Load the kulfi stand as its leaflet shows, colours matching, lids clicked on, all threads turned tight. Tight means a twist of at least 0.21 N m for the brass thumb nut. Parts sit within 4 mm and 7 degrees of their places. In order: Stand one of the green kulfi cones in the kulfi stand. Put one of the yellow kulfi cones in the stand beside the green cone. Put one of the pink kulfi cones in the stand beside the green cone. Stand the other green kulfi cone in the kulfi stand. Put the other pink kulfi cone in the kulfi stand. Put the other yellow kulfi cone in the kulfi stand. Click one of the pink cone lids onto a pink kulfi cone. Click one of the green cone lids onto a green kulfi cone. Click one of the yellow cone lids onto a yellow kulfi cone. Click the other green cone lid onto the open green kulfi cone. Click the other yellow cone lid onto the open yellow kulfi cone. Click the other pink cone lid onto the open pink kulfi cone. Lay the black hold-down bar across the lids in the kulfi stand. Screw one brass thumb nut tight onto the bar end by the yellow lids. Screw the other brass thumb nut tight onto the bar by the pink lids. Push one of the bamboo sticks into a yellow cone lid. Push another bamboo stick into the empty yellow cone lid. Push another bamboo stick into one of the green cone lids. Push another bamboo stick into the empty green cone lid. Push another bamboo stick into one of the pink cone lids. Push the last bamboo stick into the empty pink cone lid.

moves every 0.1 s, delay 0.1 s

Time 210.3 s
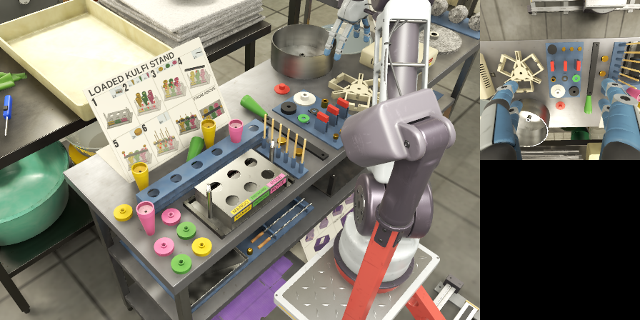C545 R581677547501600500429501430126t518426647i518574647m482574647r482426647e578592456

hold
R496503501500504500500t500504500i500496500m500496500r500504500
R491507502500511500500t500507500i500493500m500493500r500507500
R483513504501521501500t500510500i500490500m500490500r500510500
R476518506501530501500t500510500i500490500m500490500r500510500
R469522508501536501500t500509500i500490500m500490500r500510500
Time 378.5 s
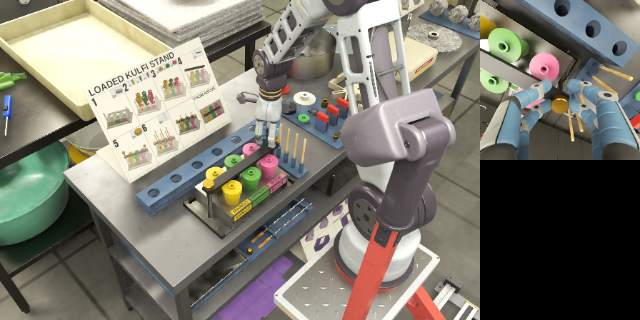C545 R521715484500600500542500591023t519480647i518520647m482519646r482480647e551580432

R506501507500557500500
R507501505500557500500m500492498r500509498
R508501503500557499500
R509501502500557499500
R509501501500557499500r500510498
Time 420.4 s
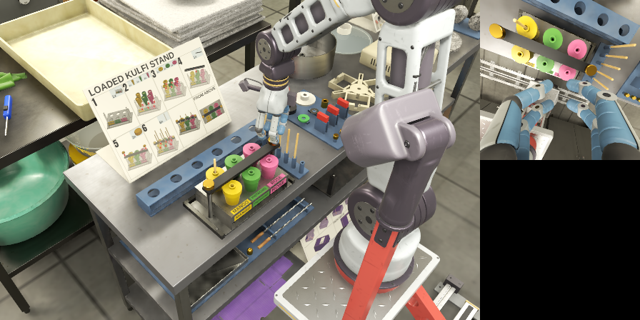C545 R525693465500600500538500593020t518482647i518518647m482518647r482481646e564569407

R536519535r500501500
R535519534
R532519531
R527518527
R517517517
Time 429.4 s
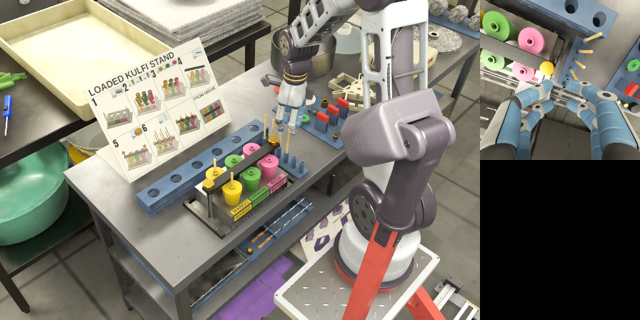C545 R538704488500600499537501593020t518482646i518518646m482518647r482482647e562575426

R511512514
R504511506
hold
hold
hold
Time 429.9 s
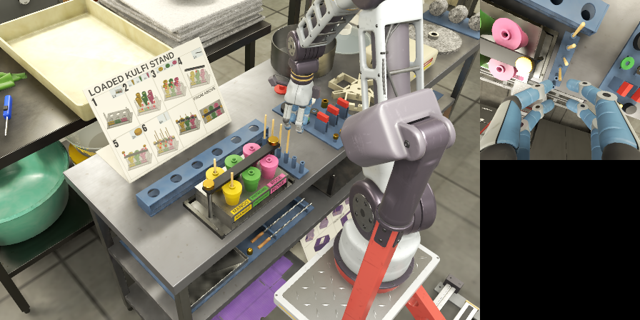C545 R541708492500600500537500593020t518482646i518518646m482518647r482482647e562577431

R500509499
R500517499
R500521500
R500518500t500501500i500498500m500498500r500502500
R500513500t500504500i500495500m500495500r500505500
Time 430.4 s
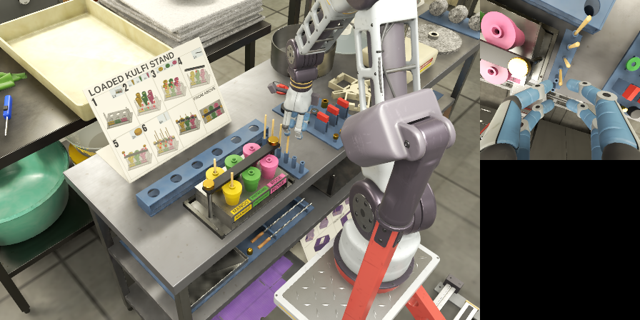C545 R541715491500600500537500593020t518482646i518518646m482518647r482482647e560579435

R500507500m500495500
Rt500504500i500495500m500495500r500505500
R500501500t500504500i500495500m500495500r500505500
Rt500504500i500495500m500495500r500505500
R500499500t500504500i500495500m500495500r500505500
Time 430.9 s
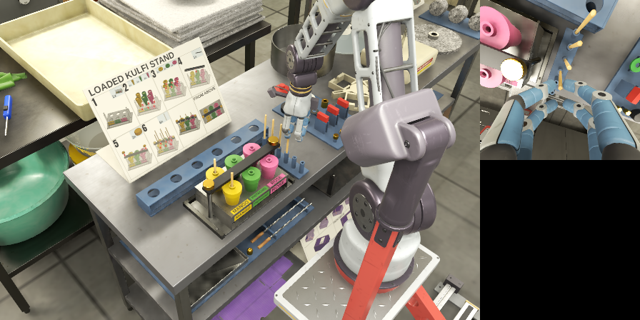C545 R541718491500600500537500593006t518489646i518511647m482510647r482490647e559581437

R500496500t500504500i500495500m500495500r500505500
R500491500t500501500i500499500m500499500r500501500
R500486500t500504498i500493497m500494497r500506497
R500483500t500508496i500486493m500488494r500512494
R500486500t500511495i500483491m500485492r500515492
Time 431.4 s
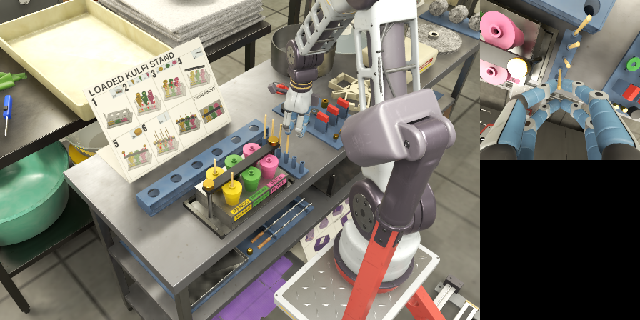C545 R541713491500600500537500593002t518490646i518509647m482506646r482493646e560579435

R500490500
R500494500t500511495m500485493r500515493
hold
hold
hold
R500491500
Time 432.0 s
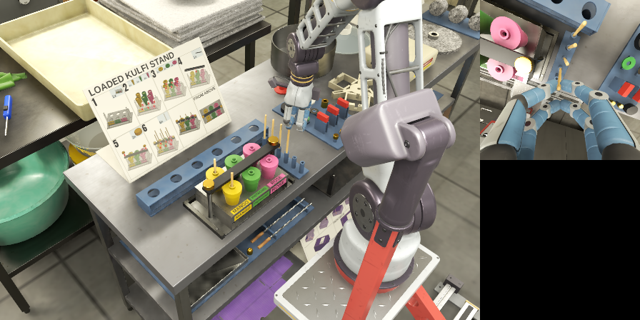C545 R541709491500600500537500593001t518491646i518507646m482505646r482495646e561577431

R499480500
R498465499
R496455498
R491448494
R484448491
